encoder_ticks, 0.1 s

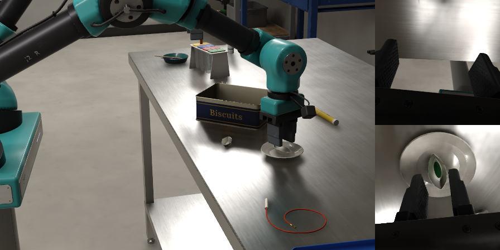R joints -4 55 70 -24 59 76, 773 -254 42, 0 0 -100, -86 -51 0, 30. L joints -1 30 94 -24 59 13, 638 343 172, 0 0 -100, 0 -100 0, 94. Camera 426 -1591 589, 9 93 -35, 99 -10 -2
2007,2672,2844,1778,2715,2913,30,2039,2392,3113,1780,2716,2201,94

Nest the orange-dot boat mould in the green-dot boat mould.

1974,2647,2875,1796,2722,2892,67,2039,2392,3113,1780,2716,2201,94
